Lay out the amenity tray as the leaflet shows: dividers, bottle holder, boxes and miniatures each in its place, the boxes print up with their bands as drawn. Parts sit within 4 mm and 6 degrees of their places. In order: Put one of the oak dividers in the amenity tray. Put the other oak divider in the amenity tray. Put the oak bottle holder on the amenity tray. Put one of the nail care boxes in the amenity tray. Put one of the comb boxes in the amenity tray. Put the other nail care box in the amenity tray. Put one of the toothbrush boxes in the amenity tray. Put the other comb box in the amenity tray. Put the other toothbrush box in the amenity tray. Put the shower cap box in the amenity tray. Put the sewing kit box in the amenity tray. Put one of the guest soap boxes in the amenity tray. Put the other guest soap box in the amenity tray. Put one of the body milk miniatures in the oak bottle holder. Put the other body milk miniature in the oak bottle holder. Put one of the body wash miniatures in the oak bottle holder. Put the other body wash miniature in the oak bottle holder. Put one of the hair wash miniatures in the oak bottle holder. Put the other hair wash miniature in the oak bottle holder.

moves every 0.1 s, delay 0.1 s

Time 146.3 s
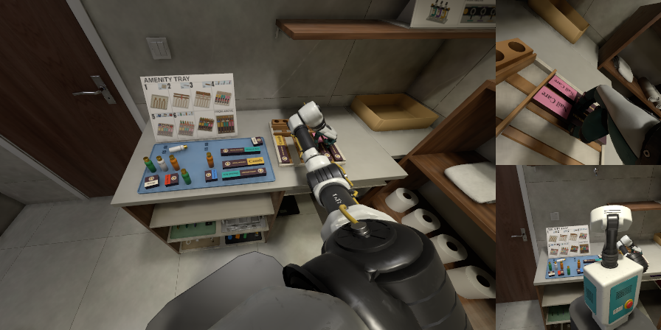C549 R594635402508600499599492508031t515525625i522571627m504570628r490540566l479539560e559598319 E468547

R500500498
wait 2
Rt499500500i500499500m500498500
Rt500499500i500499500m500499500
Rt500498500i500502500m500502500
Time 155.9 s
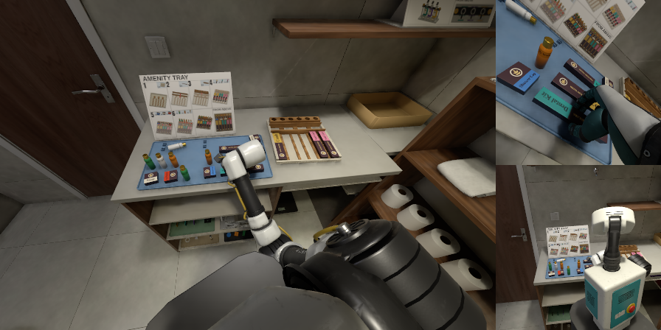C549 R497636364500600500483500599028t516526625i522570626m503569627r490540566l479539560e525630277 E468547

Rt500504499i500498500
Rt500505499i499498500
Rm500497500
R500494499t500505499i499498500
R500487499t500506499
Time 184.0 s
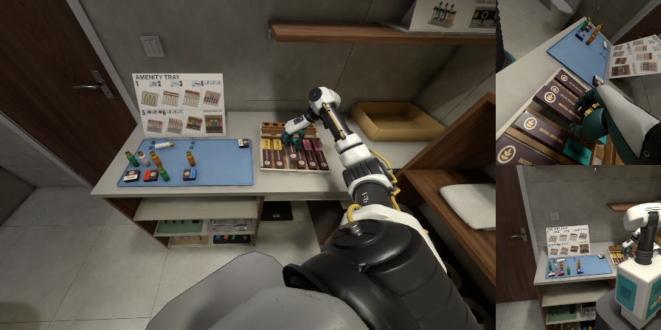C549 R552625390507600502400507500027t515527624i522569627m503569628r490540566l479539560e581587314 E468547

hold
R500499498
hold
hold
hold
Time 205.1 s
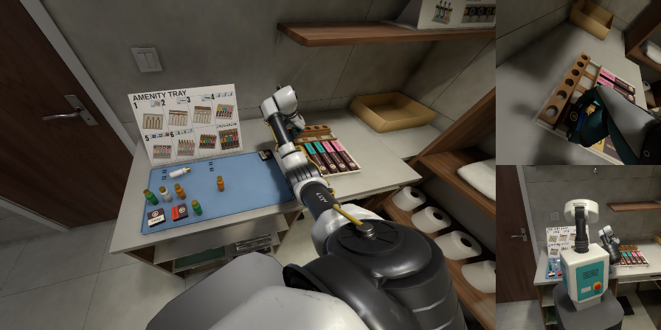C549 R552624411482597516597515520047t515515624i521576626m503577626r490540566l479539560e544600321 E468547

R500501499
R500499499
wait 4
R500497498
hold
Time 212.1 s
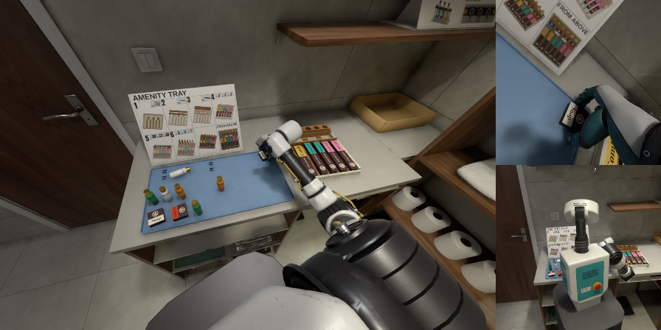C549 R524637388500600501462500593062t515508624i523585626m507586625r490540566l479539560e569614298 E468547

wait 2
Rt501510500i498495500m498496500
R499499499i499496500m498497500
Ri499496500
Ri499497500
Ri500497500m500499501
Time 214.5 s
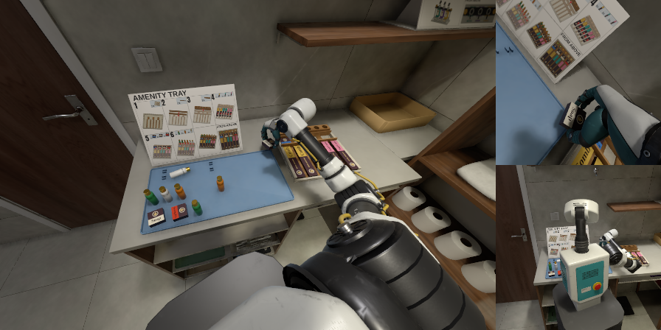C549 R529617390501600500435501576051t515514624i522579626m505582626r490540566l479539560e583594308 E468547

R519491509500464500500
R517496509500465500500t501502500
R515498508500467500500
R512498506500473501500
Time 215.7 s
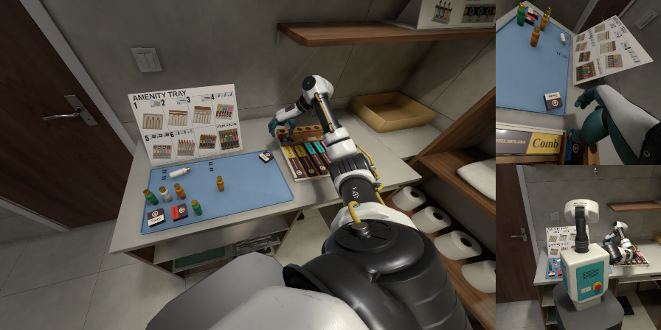C549 R540614396500600500401500513049t516517624i523579626m505583626r490540566l479539560e573587320 E468547

R495479496500506499500m501502499
R488469493502513499500i500502500
R481467489503520499500
R474476486504527499500
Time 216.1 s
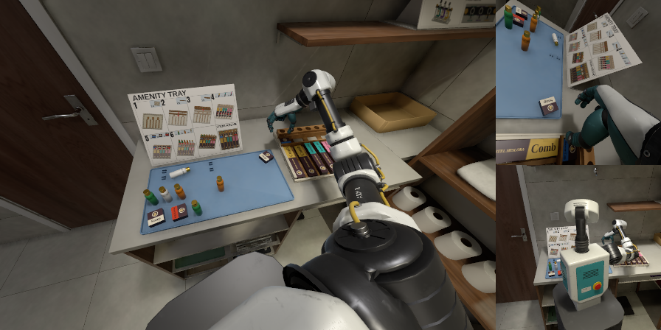C549 R535604394501600502404501529059t515510624i524584625m506584625r490540566l479539560e577586318 E468547

R469488484504532498500
R465497484504534498500
R465499484504534498500
R468499486503533498500
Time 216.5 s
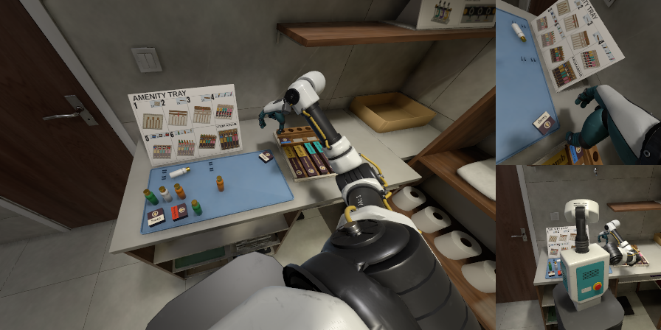C549 R523602389506600506426500568059t515510624i524584625m506585625r490540566l479539560e574596314 E468547

R471498487503531497500
R472498488502530496500
R472498487501529496500
R472499487501529496500
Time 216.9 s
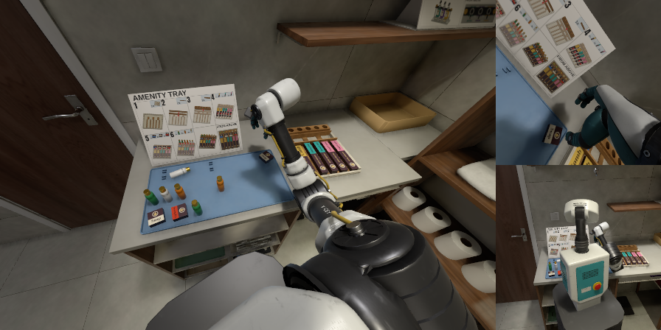C549 R512602384512599506461499592059t515510624i524584625m506585625r490540566l479539560e541611312 E468547

R472499487501529495500
R471501486500530495500
R473512487499527495500
R477524489499522495500
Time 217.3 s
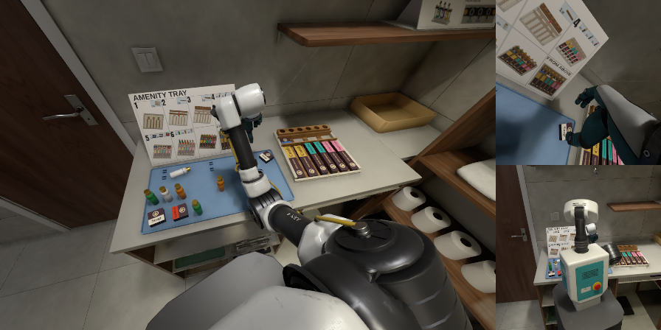C549 R502603379518598500500500600059t515510624i524584625m506585625r490540566l479539560e511613304 E468547

R486529493499515496500
R493526496500508498500
R498516498
R499506499
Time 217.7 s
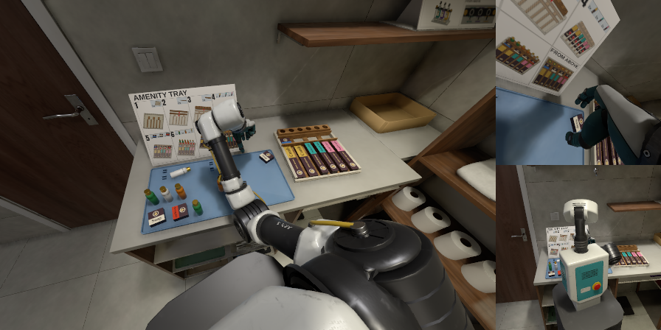C549 R498614377521598497514500599059t515510624i524584625m506585625r490540566l479539560e506615297 E468547

hold
hold
hold
B498501503
B493503512
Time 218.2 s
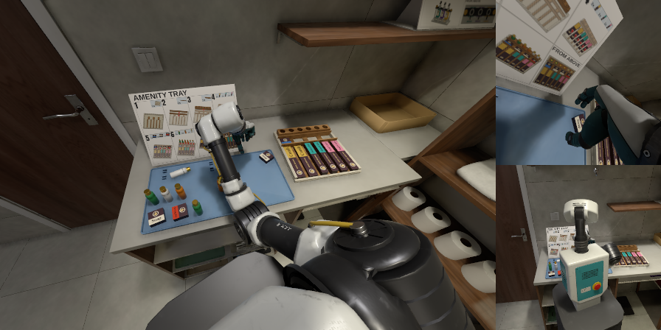C549 R498614378521598497514500599059t515510624i524584625m506585625r490540566l479539560e506615297 E468547

B486505526
B478508540
B471511552
B465512561
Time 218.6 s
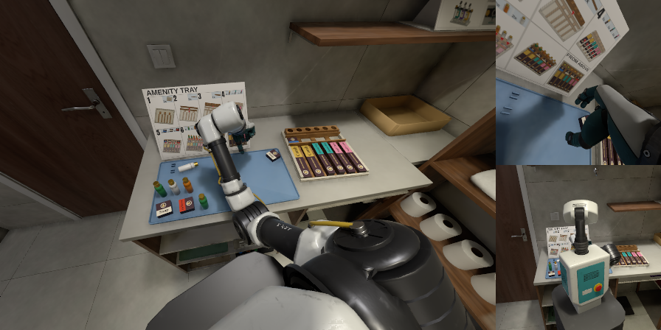C549 R498614377521598497514500599059t515510624i524584625m506585625r490540566l479539560e505616293 E468547

B461513567
B459514572
B459514573
B461513570
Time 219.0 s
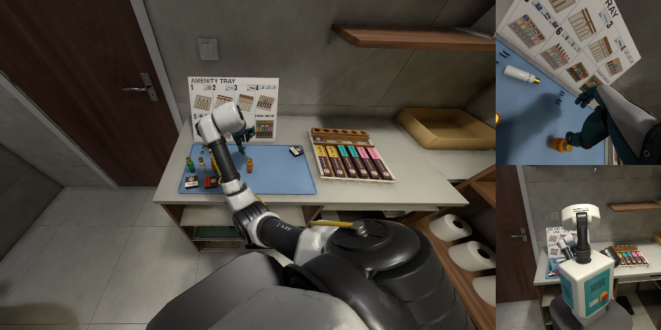C549 R498614377521598497514500599059t515510624i524584625m506585625r490540566l479539560e505616295 E468547

B464512564
B468510556
B475509545
B482507532
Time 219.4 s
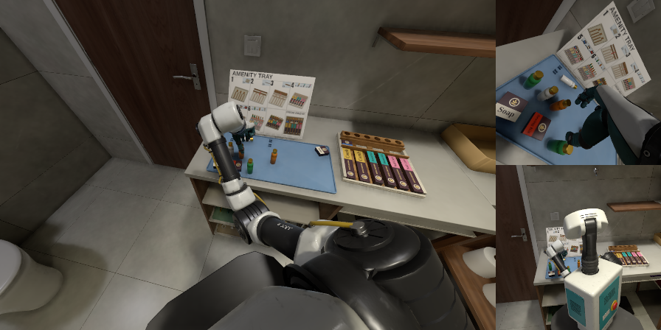C549 R498614378521598497514500599059t515510624i524584625m506585625r490540566l479539560e506616297 E468547

B490504518
hold
hold
hold
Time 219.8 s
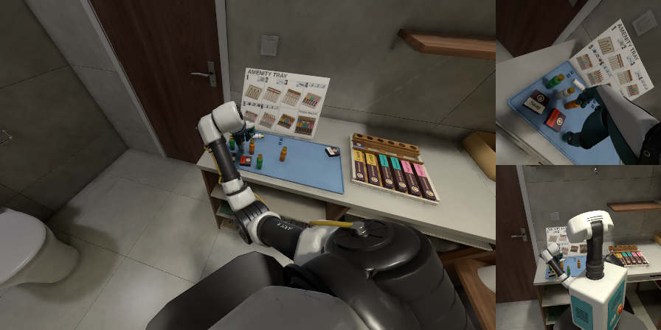C549 R498614378521598497514500599059t515510624i524584625m506585625r490540566l479539560e506616298 E468547

hold
hold
hold
hold
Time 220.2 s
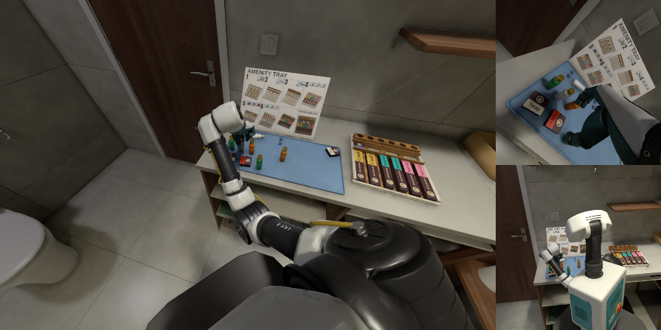C549 R498614377521598497514500599059t515510624i524584625m506585625r490540566l479539560e506615297 E468547

hold
hold
hold
hold
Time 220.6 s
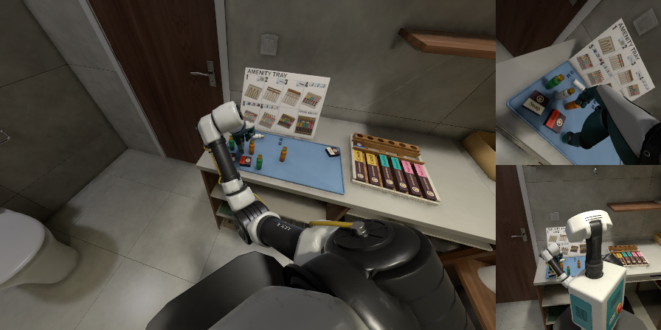C549 R498614378521598497514500599059t515510624i524584625m506585625r490540566l479539560e506615297 E468547

R502499499
R503502499
R503510499
R501516499
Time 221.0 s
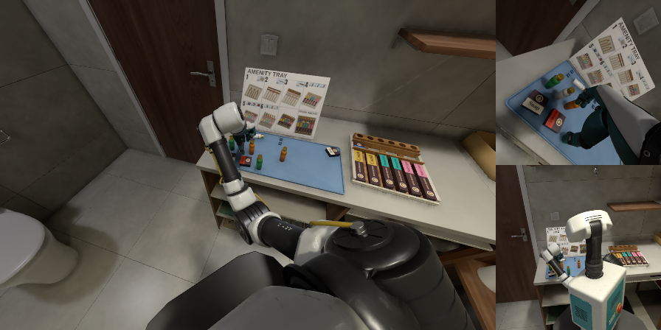C549 R499616378521598497514500599059t515510624i524584625m506585625r490540566l479539560e507616296 E468547

R500514499
R500507498
hold
R499499499
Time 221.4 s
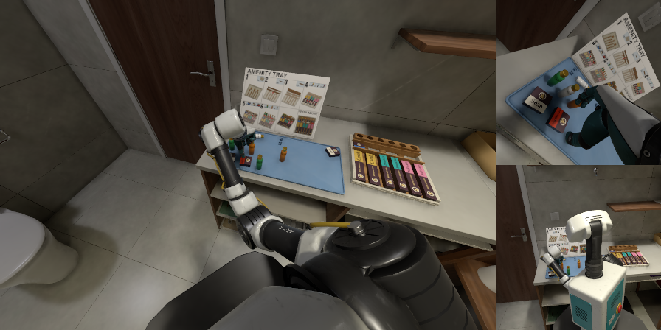C549 R499620378521598497514500599059t515510624i524584625m506585625r490540566l479539560e509618295 E468547

hold
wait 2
R500500498
R499505499
R499518499
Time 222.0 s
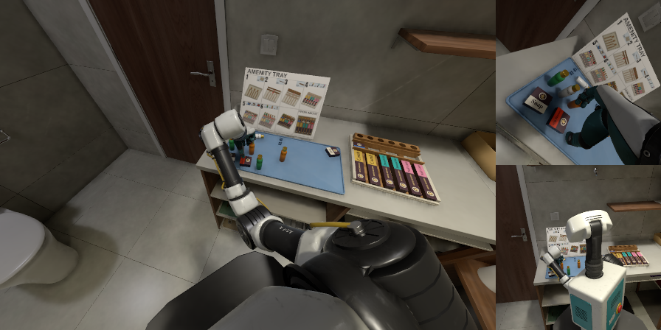C549 R499621378521598497514500599059t515510624i524584625m506585625r490540566l479539560e509618294 E468547

R499530499
R500535498
R500532498
R500521499
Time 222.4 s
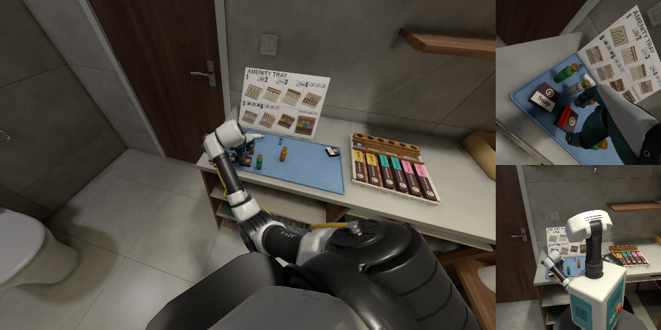C549 R499633378521598497514500599059t515510624i524584625m506585625r490540566l479539560e512622289 E468547

R500510499
R500503499
R500501499
R500500499
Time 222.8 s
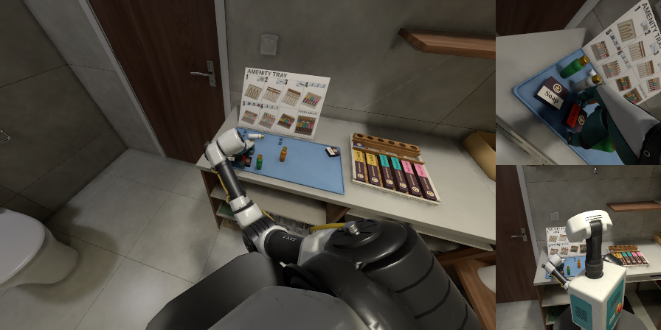C549 R499637378521598497514500599059t515510624i524584625m506585625r490540566l479539560e513623288 E468547

Rt500499500
hold
Rt500498501
hold
Rt501500500i498496500m498497501
Rt502509500i498498501m498498501
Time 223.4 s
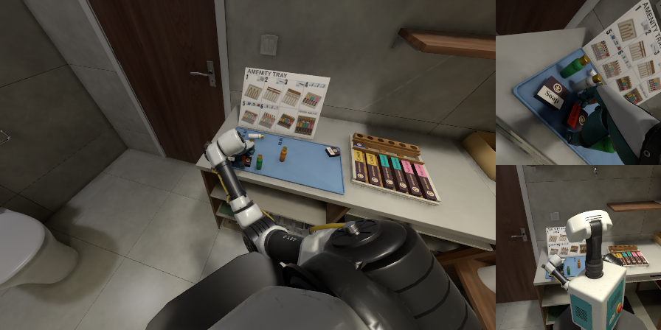C549 R499638378521598497514500599058t515511625i523584625m506584625r490540566l479539560e513623288 E468547

Rt502511500i499498501m498498501
Ri500497501m499497501
Ri500495500
Rt501504500i500494500m500496501
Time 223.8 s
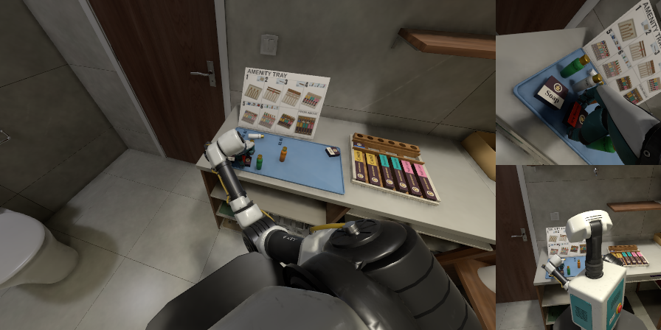C549 R499638378521598497514500599047t516519625i522580626m504581627r490540566l479539560e513623288 E468547

Rm499496500
Rt501505500i500496500
Rt501506499
hold
hold
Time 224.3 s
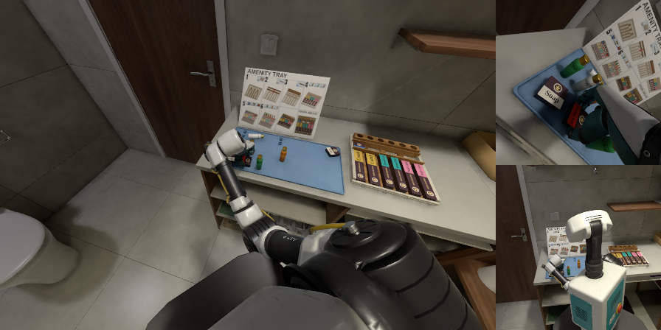C549 R499638378521598497514500599046t517519625i522580627m503580627r490540566l479539560e513623288 E468547

hold
R499492498
R499485498
R499471499
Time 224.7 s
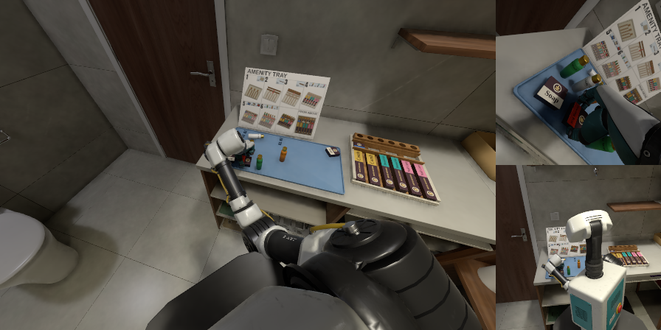C549 R499635378521598497514500599046t517519625i522580627m503580627r490540566l479539560e512623289 E468547

R500460499
R500451499
R501452500500499500500
R505460502500493500500
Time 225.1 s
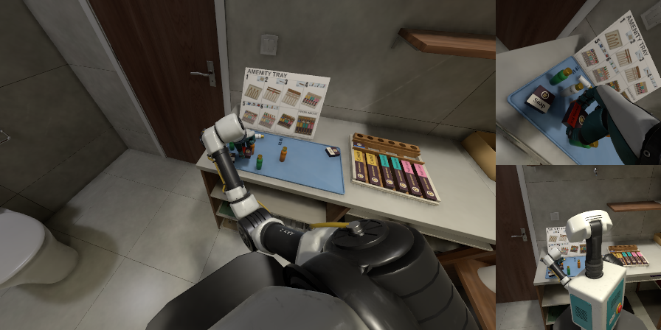C549 R499619378521598497513500599046t517519625i522580627m503580627r490540566l479539560e508618295 E468547

R509470506500486500500
R515483510500477500500
R520492514500471500500
R523497517500467500500
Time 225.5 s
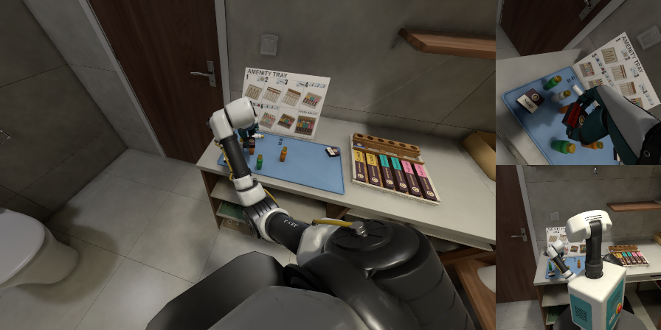C549 R505611382521598503485500599046t517519625i522580627m503580627r490540566l479539560e519616303 E468547

R523498517500465500500
R523498517500465501500
R523499517500464501500
R523498517500464501500
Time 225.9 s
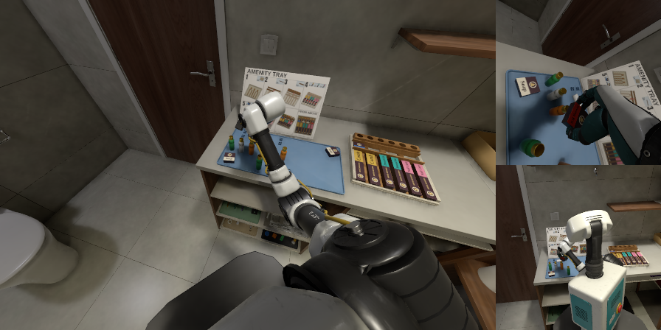C549 R514611390517598512441501581046t517519625i522580627m503580627r490540566l479539560e548612310 E468547

R524498516500465501500
R524498517500465501500
R524499518500465501500
R524498519500465501500
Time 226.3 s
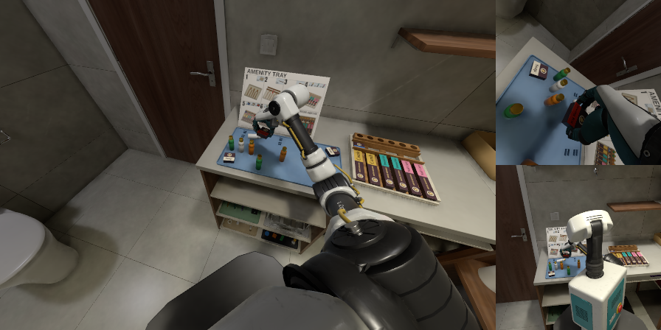C549 R523611398510598518410501543046t517519625i522580627m503580627r490540566l479539560e567599315 E468547

R524498518500466501500
R521498516501468501500
R518499514501472501500
R512504508500481500500
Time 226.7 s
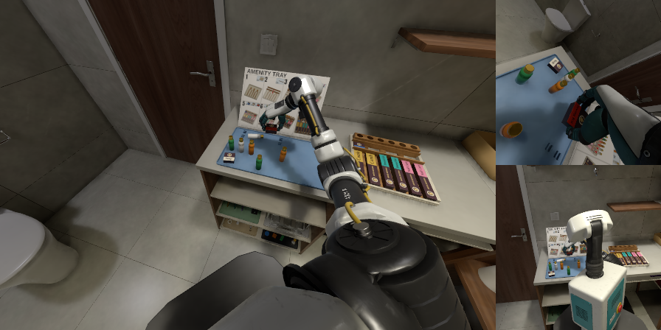C549 R531611405500598521400500501046t517519625i522580627m503580627r490540566l479539560e564589323 E468547

R506508503500489500500
R502506500
hold
hold
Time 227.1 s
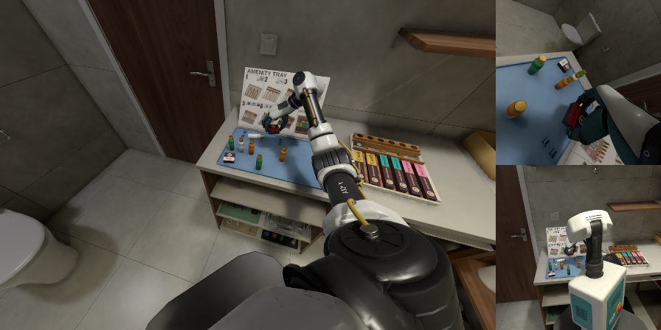C549 R533614406498598520400499491046t517519625i522580627m503580627r490540566l479539560e561587325 E468547

R500498498
hold
B500499499
B499496497
B497491494
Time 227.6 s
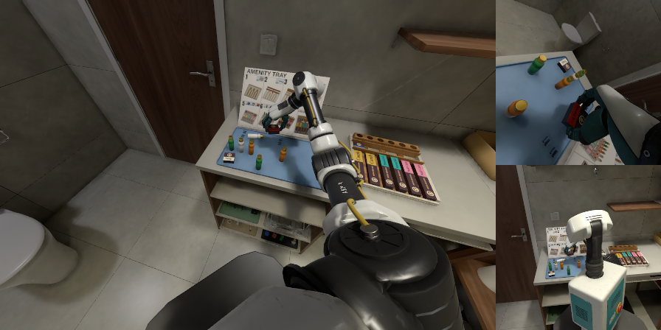C549 R533614406498598520400500491046t517519625i522580627m503580627r490540566l479539560e562587325 E468547

B496486491
B494481488
B493477485
B492473482
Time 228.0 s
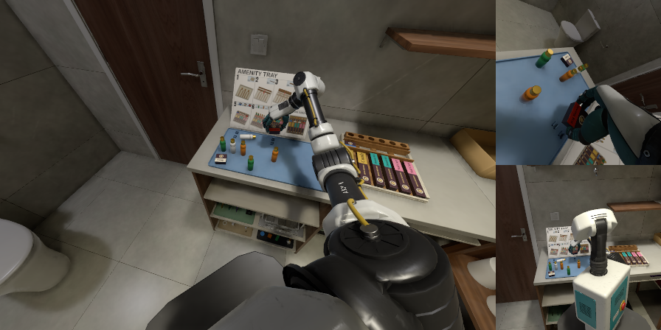C549 R534614406498598520400500491046t517519625i522580627m503580627r490540566l479539560e562587325 E468547

B490470479
B489467477
B489464476
B488461474
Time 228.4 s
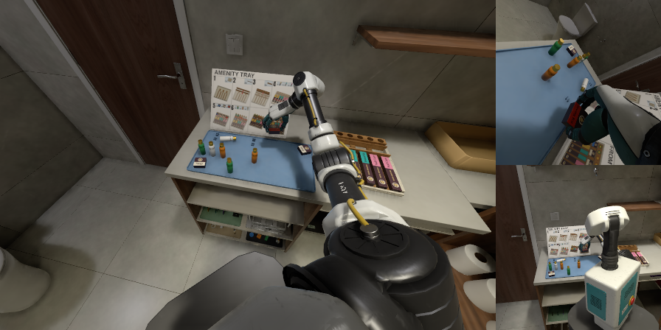C549 R533614406498598520400500491046t517519625i522580627m503580627r490540566l479539560e562587325 E468547

B486459472
B486458472
B486456471
B486456470
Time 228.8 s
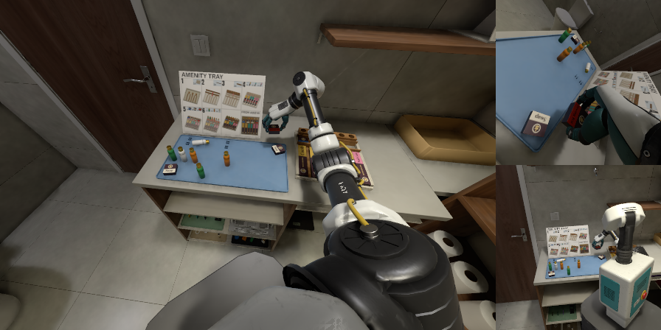C549 R533614406498598520400500491046t517519625i522580627m503580627r490540566l479539560e561587325 E468547

B486456470
B486457471
B486458471
B487460472
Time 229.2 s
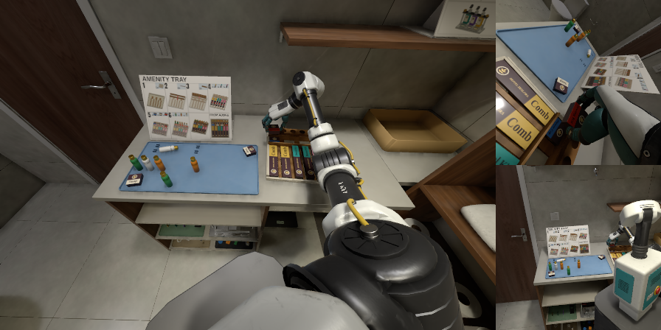C549 R533614406498598520400499491046t517519625i522580627m503580627r490540566l479539560e561587325 E468547

B487461474
B488464476
B489466477
B491469479
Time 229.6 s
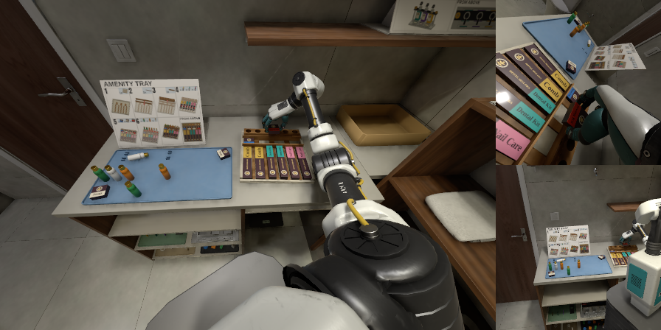C549 R533614406498598520400500491046t517519625i522580627m503580627r490540566l479539560e561587325 E468547

B492473482
B493478485
B494482488
B496486491
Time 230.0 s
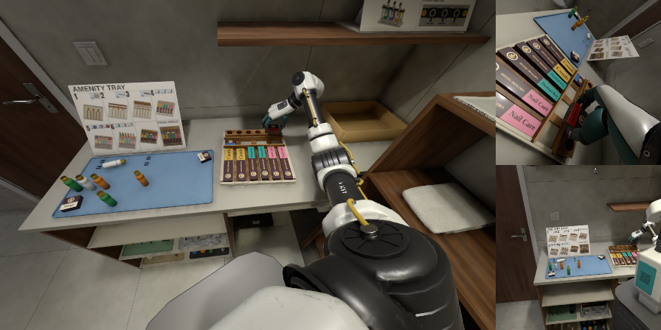C549 R532614406498598520400500491046t517519625i522580627m503580627r490540566l479539560e560587325 E468547

B497491494
B499495497
hold
hold
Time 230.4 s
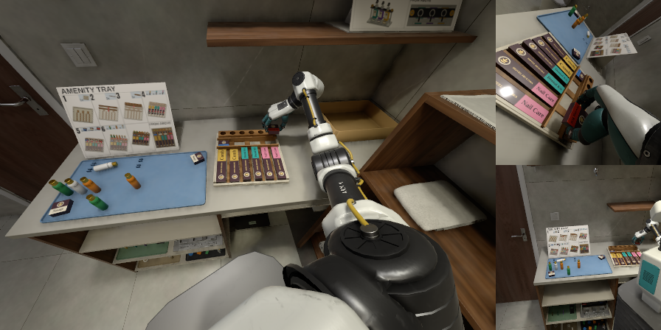C549 R533614406498598520400500491046t517519625i522580627m503580627r490540566l479539560e560587325 E468547

hold
hold
hold
hold
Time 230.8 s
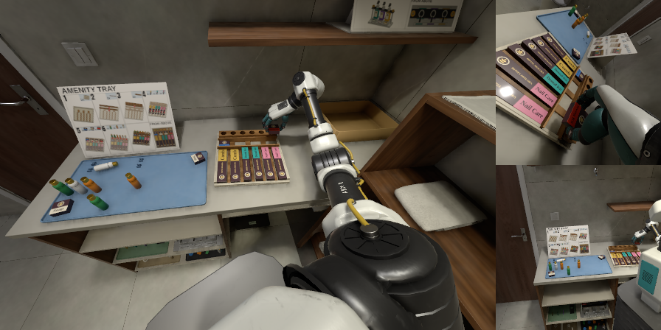C549 R533614406498598520400500491046t517519625i522580627m503580627r490540566l479539560e561587325 E468547

hold
hold
hold
R500498498502500499500
R499498497505500497500
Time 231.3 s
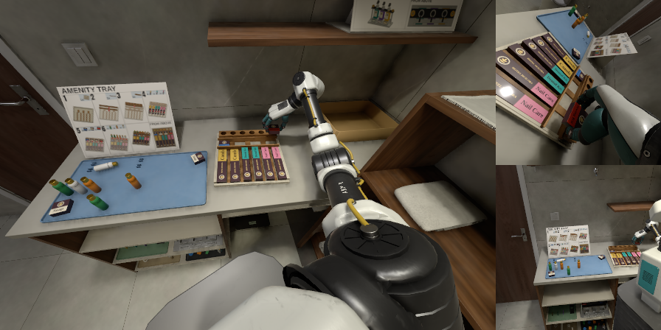C549 R533614406498598521400500491046t517519625i522580627m503580627r490540566l479539560e561587325 E468547

R499498496509499495500
R498499496511498493500
R497499496512498494500
R498501496510499495500
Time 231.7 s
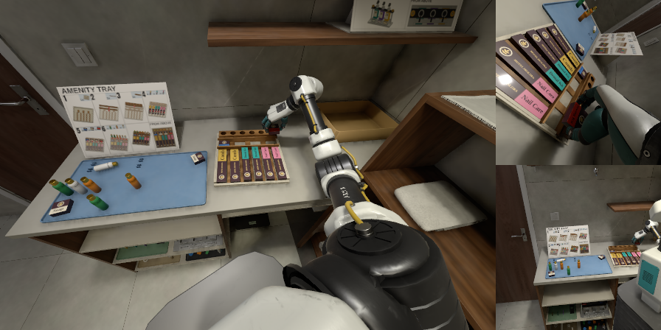C549 R533614406505594534401509490046t517519625i522580627m503580627r490540566l479539560e565592321 E468547

R499510497506500497500
R499520498503500498500
R499524499
R500522499
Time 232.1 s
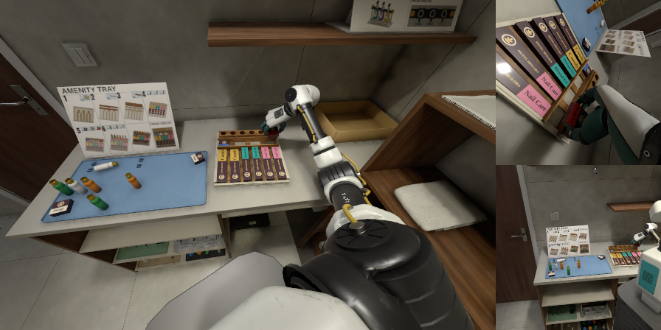C549 R533621406508591540401513490046t517519625i522580627m503580627r490540566l479539560e567596318 E468547

R500513498
R499506498
hold
hold
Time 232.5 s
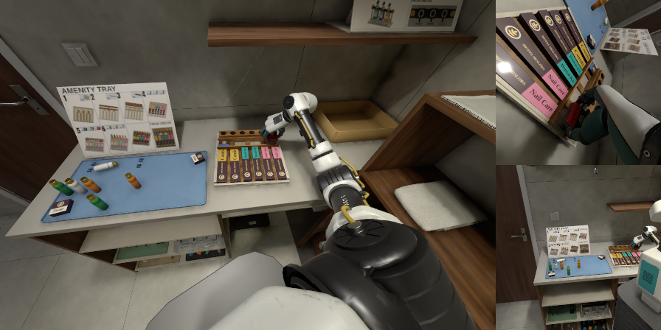C549 R533625406508591540401513490046t517519625i522580627m503580627r490540566l479539560e567597317 E468547

hold
R499502498
R499505498
R500508497
R500508498499500500500
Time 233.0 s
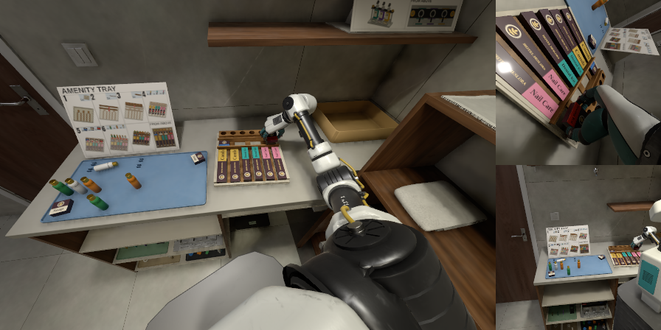C549 R532627406508591540401513490046t517519625i522580627m503580627r490540566l479539560e567598316 E468547

R500509500493500499500
R500508503487500499500
R499508504486500499500
R499507502489500499500
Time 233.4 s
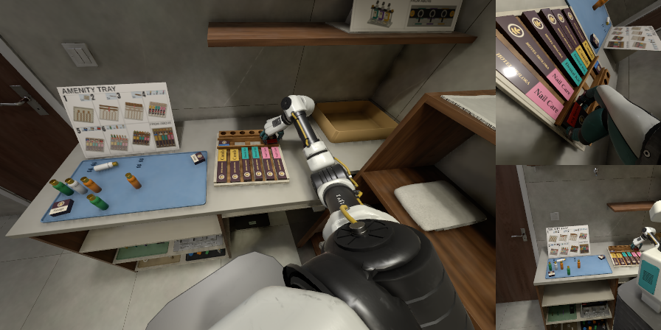C549 R533631406509595529401512489046t517519625i522580627m503580627r490540566l479539560e557595322 E468547

R499505499494500499500
R500502498
hold
hold
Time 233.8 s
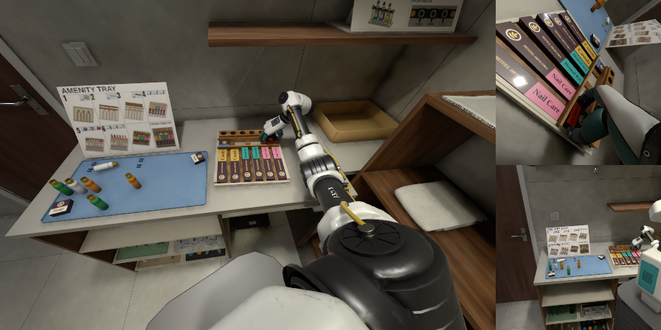C549 R533634407510597522402513488046t517519625i522580627m503580627r490540566l479539560e554593324 E468547

hold
Rt501504500i500497500m500498500
Rt500501500i500499500m500499500
Rt500499500i500501500m500501500
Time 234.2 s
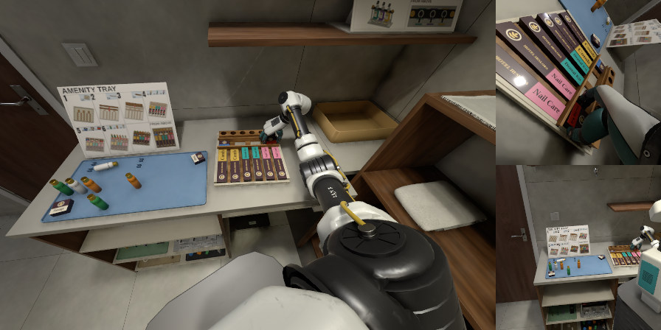C549 R533634407510597522402513488047t517518625i522580627m503580627r490540566l479539560e554593324 E468547

Rt500497500i500503500m500503500
Rt500495500i500505500m500506500
Rt499491500i501505499m501505499
Rt499490500i501501499m502501499
Rt498490499i501499499m503499498
